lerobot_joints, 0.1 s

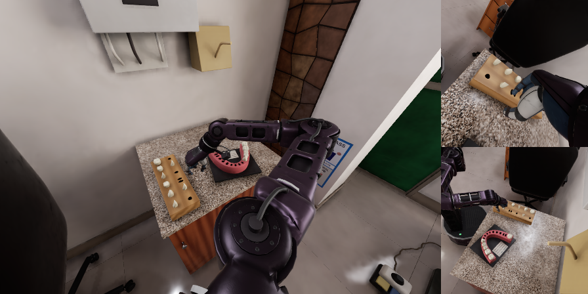R joints 88 114 -94 120 106 -51 -45, 306 -405 112, 7 -11 -99, 75 66 -2, 18, tips 12 18 104, 13 61 106, 6 37 62, -8 34 56, -18 33 50. Torso joints 569. Base. Head -69 39. Camera 80 -83 542, 29 -72 -63, -93 -37 0
{"j1.pos": 87.7, "j2.pos": 114.4, "j3.pos": -94.5, "j4.pos": 120.4, "j5.pos": 105.8, "j6.pos": -51.5, "j7.pos": -44.9, "grip.pos": 23, "thumb_x.pos": 12.0, "thumb_y.pos": 18.0, "thumb_z.pos": 104.3, "index_x.pos": 12.7, "index_y.pos": 61.1, "index_z.pos": 105.5, "middle_x.pos": 5.6, "middle_y.pos": 36.8, "middle_z.pos": 61.9, "ring_x.pos": -8.1, "ring_y.pos": 33.8, "ring_z.pos": 55.5, "little_x.pos": -17.6, "little_y.pos": 32.6, "little_z.pos": 49.7, "t1.pos": 569.5, "forward.pos": 0.0, "left.pos": 0.0, "turn_left.pos": 0.0, "pan.pos": -68.6, "tilt.pos": 38.9}

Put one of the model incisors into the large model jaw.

{"j1.pos": 86.9, "j2.pos": 106.1, "j3.pos": -95.9, "j4.pos": 120.5, "j5.pos": 105.7, "j6.pos": -50.0, "j7.pos": -47.7, "grip.pos": 22, "thumb_x.pos": 12.1, "thumb_y.pos": 17.9, "thumb_z.pos": 104.3, "index_x.pos": 12.6, "index_y.pos": 61.2, "index_z.pos": 105.5, "middle_x.pos": 5.6, "middle_y.pos": 36.8, "middle_z.pos": 62.0, "ring_x.pos": -8.1, "ring_y.pos": 33.8, "ring_z.pos": 55.7, "little_x.pos": -17.4, "little_y.pos": 32.5, "little_z.pos": 49.6, "t1.pos": 569.5, "forward.pos": 0.0, "left.pos": 0.2, "turn_left.pos": 0.0, "pan.pos": -68.6, "tilt.pos": 38.9}
